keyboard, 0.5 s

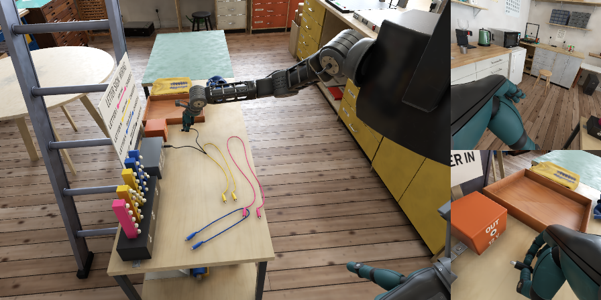R -213 769 1005, -20 93 -30, -27 24 93, 1, tips 18 35 106, 20 55 108, 7 45 62, -10 43 56. L 159 448 162, -53 73 43, 67 6 74, 96, tips 15 12 123, 21 -106 124, 4 -106 125, -13 -107 122. Base. Camera 812, -2 66 75, 100 3 0

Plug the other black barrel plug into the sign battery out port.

R> a18 f10 w19 k2 e11 x1 thumb 1 -1 1 index 0 2 1
